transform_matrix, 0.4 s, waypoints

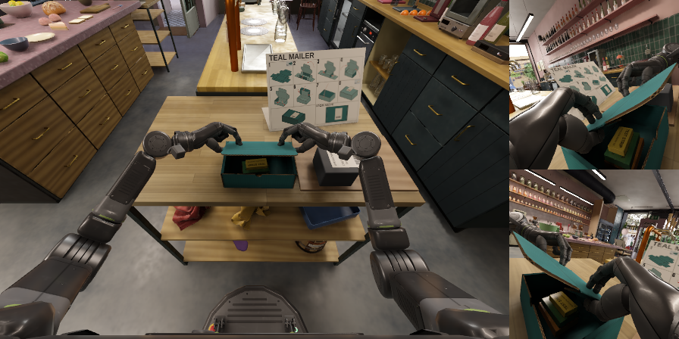R 530 -98 974, 9 69 -71, 68 48 55, 14, tips 15 33 125, 24 62 125, 7 62 124, -10 43 56, -22 42 51. L 532 63 974, 8 -70 -71, -68 49 -55, 15, tips 16 -33 124, 25 -63 125, 7 -63 124, -10 -43 56, -22 -42 51. Base. Head 0 49. Camera 83 0 1400, 64 0 -77, 0 -100 0
right matrix: -0.726 0.682 0.092 0.530 0.538 0.479 0.694 -0.098 0.429 0.553 -0.714 0.974; gripper: 0.014; thumb: 0.015 0.033 0.125; index: 0.024 0.062 0.125; middle: 0.007 0.062 0.124; ring: -0.010 0.043 0.056; little: -0.022 0.042 0.051
left matrix: -0.732 -0.677 0.079 0.532 -0.525 0.486 -0.699 0.063 0.434 -0.553 -0.711 0.974; gripper: 0.015; thumb: 0.016 -0.033 0.124; index: 0.025 -0.063 0.125; middle: 0.007 -0.063 0.124; ring: -0.010 -0.043 0.056; little: -0.022 -0.042 0.051
base: 0.000 0.000 0.000
head: 0.000 0.850

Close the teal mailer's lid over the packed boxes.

right matrix: -0.750 0.660 -0.055 0.525 0.495 0.614 0.615 -0.103 0.439 0.434 -0.787 0.973; gripper: 0.035; thumb: 0.014 0.022 0.123; index: 0.023 0.072 0.124; middle: 0.006 0.073 0.124; ring: -0.010 0.041 0.060; little: -0.022 0.040 0.056
left matrix: -0.759 -0.647 -0.070 0.527 -0.477 0.626 -0.617 0.069 0.444 -0.435 -0.784 0.973; gripper: 0.037; thumb: 0.014 -0.021 0.124; index: 0.023 -0.073 0.124; middle: 0.006 -0.073 0.125; ring: -0.010 -0.041 0.064; little: -0.022 -0.040 0.056
head: 0.002 0.849
